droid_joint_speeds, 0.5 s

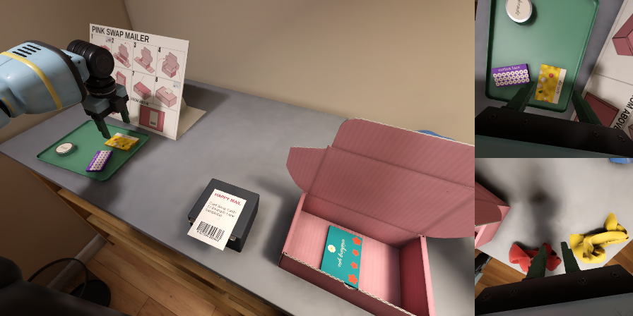R joints 135 80 -92 112 94 -97 -7, 442 -442 162, 7 -2 -100, 63 -78 6, 28. L joints 117 50 -88 57 79 -89 92, 621 508 64, 1 16 -99, 100 -10 0, 73. Torso joints 359. Base. Head 14 46. Camera 209 19 461, 67 17 -72, 24 -97 0

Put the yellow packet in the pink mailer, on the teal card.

[0.00, 0.00, 0.00, 0.00, 0.00, 0.00, 0.00, 0.74, -0.18, -0.01, 0.11, -0.12, 0.18, 0.11, -0.11, 0.36, 0.000, 0.000, 0.000, 0.000, 0.00, 0.00]
